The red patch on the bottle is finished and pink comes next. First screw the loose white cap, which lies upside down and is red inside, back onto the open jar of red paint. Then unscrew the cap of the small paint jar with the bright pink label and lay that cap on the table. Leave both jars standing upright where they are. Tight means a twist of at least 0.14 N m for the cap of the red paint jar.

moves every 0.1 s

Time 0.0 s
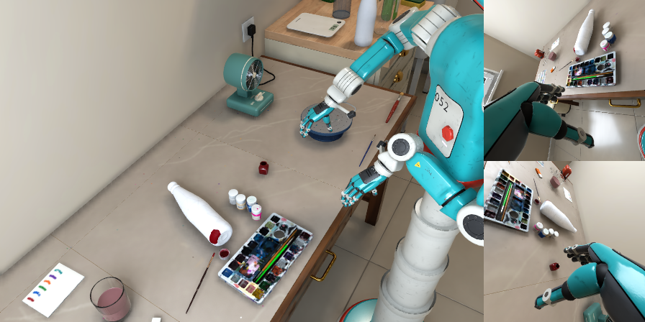C545 R539694467500600500402500482063t510492581i514569582m503570583r492570580l481569568e599634491 L554692404500600500598500518063t510508581i514431582m503430583r492430580l481431568e601666363

R501499499 L501500499
hold
L498499497500501500500
L493497494500502500500e490498494
L487496491499503500500e483496490
L482495487498505500500e477494486
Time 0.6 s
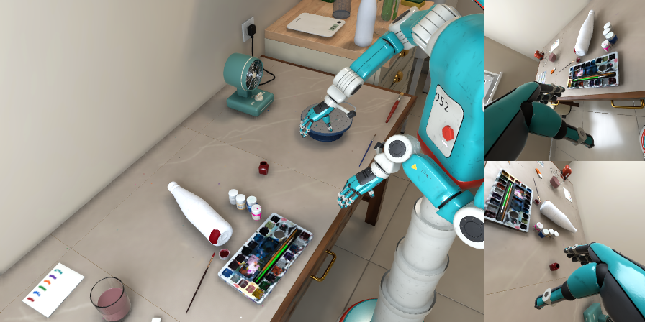C545 R539694467500600500402500482063t510492581i514569582m503570583r492570580l481569568e599634491 L551691402500600499599500515063t510508581i514431582m503430583r492430580l481431568e598665360

L478492484497506500500e473491482
L474487480497506500500e469486479
L471482476497505500500e467481476
L469476472496505500500e465475474
L469469469496505499500e466469472
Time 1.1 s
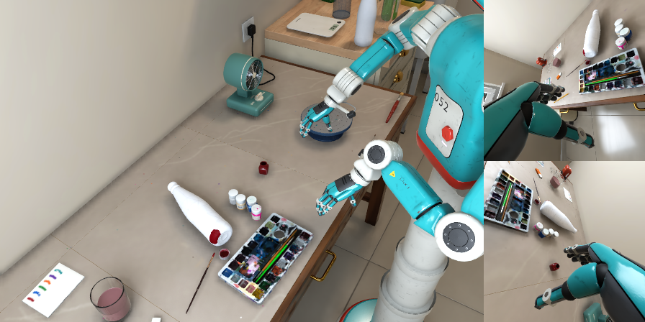C545 R539694467500600500402500482063t510492581i514569582m503570583r492570580l481569568e599634491 L537684391501600493600500505063t510508581i514431582m503430583r492430580l481431568e582656348

L470462467496504499500e469462472
L473455466497502499500e473457472
L477449466498501499500e479453473
L483445467499501499500e485451475
L490442470e492451477
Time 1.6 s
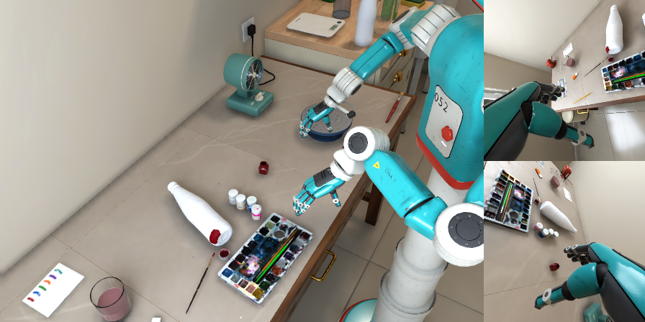C545 R539694467500600500402500482063t510492581i514569582m503570583r492570580l481569568e599633491 L523659373502599488600498500063t510508581i514431582m503430583r492430580l481431568e570633333

L497441473502499500500e499453479
L503443477503499500500e504456483
L508447481504500500500e509461484
L512451484504500501500e512466486
L514457487505500501500e513471491
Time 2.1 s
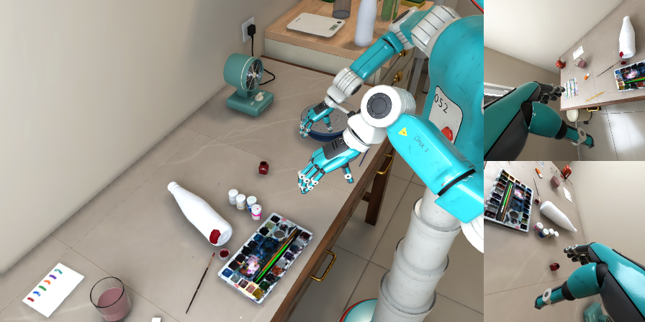C545 R539694467500600500402500482063t510492581i514569582m503570583r492570580l481569568e599633491 L525631362502600494600498501063t510508581i514431582m503430583r492430580l481431568e574611323

L514465491505500501500e512479492
L513473494504501501500e510484495
L510480496503501501500e508489496
L507488497e504495498
Le501497500
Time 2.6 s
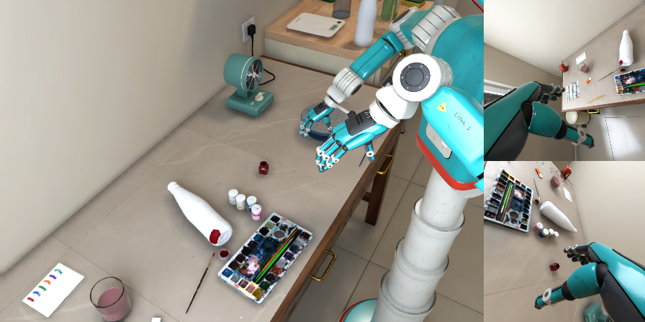C545 R539694467500600500402500482063t510492581i514569582m503570583r492570580l481569568e599633491 L530617359500600500600500500063t510508581i514431582m503430583r492430580l481431568e579604320

L502499499
hold
hold
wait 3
L503499499
hold
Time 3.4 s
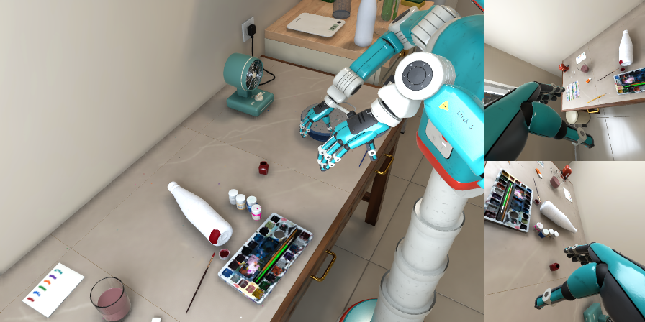C545 R539694467500600500402500482063t510492581i514569582m503570583r492570580l481569568e599633491 L531617359500600500600500500063t510508581i514431582m503430583r492430580l481431568e579603320

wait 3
Lr500503501
Li501500500m501500500r500518499l501510504
Lr501539485l503530501
Li502500500m501500500r502539468l505542485
Lm501500500r501524465l504532469
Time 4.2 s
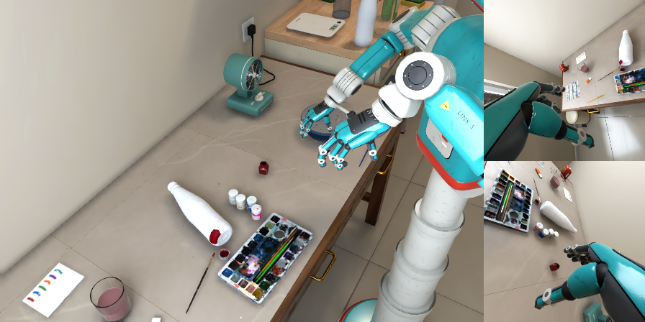C545 R539694467500600500402500482063t510492581i514569582m503570583r492570580l481569568e599633491 L531617359500600500600500500063t510508581i515431582m504430583r493467567l484461569e579603320

Ll502514471
Lr500501492l500502485
Lr500500498l500499496
Lr500500499l500499498
Rr500497501
Ri501500500m501500500r500482499l501490504 Ll500500499
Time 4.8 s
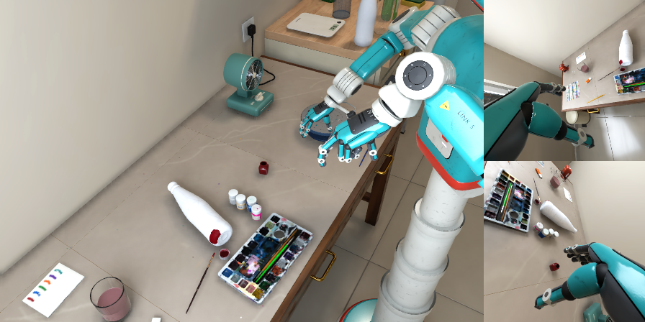C545 R539694467500600500402500482063t510492581i514569582m503570583r492568581l481568568e599633491 L531617359500600500600500500063t510508581i516431582m504430583r493473544l486474539e579603320

Rr501461485l503470501
Ri502500500m501500500r502461468l505458485
Rm501500500r501477467l504468469
Rr501493479l502486471
Rl500498485
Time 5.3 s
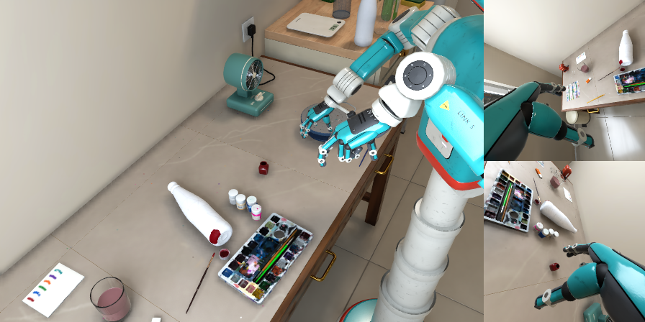C545 R539694467500600500402500482063t510492581i516569582m504570583r493527547l486525542e599633491 L531617359500600500600500500063t510508581i516431582m504430583r493473544l486474539e579603320

Rr500500498l500501496
Rr500500497l500501498
R501500500
R500502500500501500500l500500499
R498504500499502500500
R496505500499503499500e497510495
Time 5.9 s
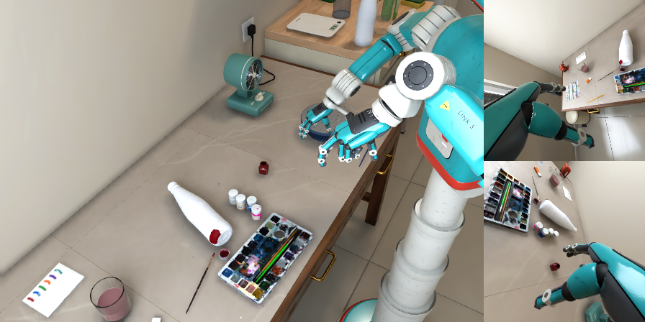C545 R538695467501600499401500484063t510492581i516569582m504570583r493526544l486526539e598634491 L531617359500600500600500500063t510508581i516431582m504430583r493473544l486474539e579603320

R494507499499503499500e496513493
R492509497498503499500e494515492
R490511494497502498500e490517491
R488512490496502498500e487518490
R485512485495501498500e484519488
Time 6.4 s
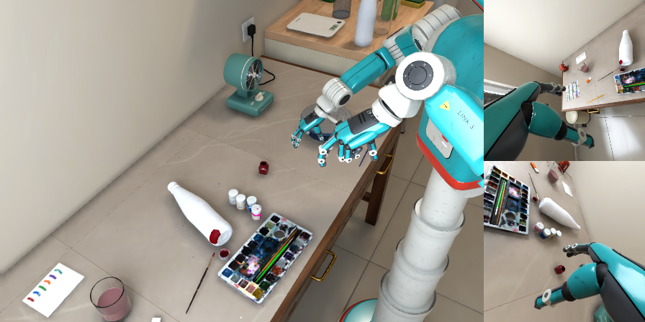C545 R532701463504600494401503489063t510492581i516569582m504570583r493526544l486526539e595642486 L531617359500600500600500500063t510508581i516431582m504430583r493473544l486474539e580603320

R481511481495500497500e480519485
R478510475494498497500
R475507469494495498500
R472503464494493499500
R469498460495491499500
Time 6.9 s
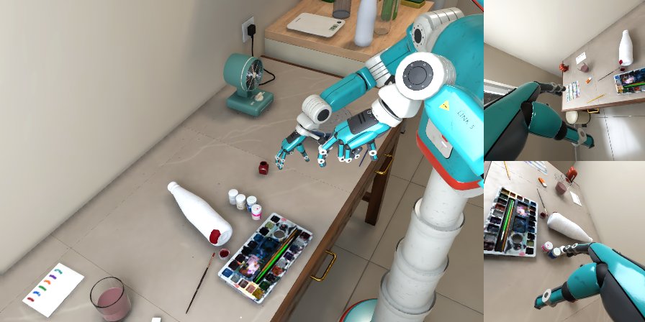C545 R519705447510598484402507480063t510492581i516569582m504570583r493526544l486526539e582651477 L531617359500600500600500500063t510508581i516431582m504430583r493473544l486474539e580603320

R466492456496488499500e459505475
R465485454497486501500e456498475
R465478455499485502500e456492474
R465472457501484503500e457487472 L502500500
R466467459503484505500e458481471
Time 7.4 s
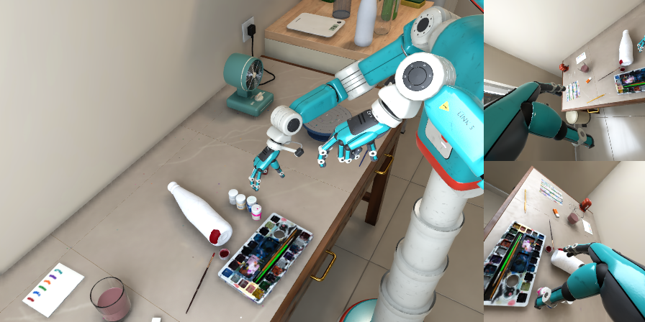C545 R501696423512598485411504455063t510492581i516569582m504570583r493526544l486526539e561650463 L531617359500600500600500500063t510508581i516431582m504430583r493473544l486474539e580603320

R467461463505484507500e461475471
R469456468506484508500e465470472
R472453473508485508500e469467473
R475451478509487509500e472464475
R477450482510489510500e478463476
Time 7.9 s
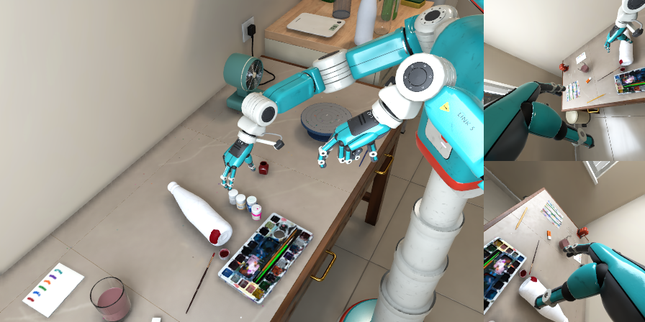C545 R485672408499600501426500433063t510492581i516569582m504570583r493526544l486526539e544634449 L531617358500600500600500500063t510508581i516431582m504430583r493473544l486474539e580603320

R480449487510491510500e483464477
R484450491510493510500e488465480
R487453494509494509500e493467481
R490457497508495509500e495472483
R493461499507497508500e497476485
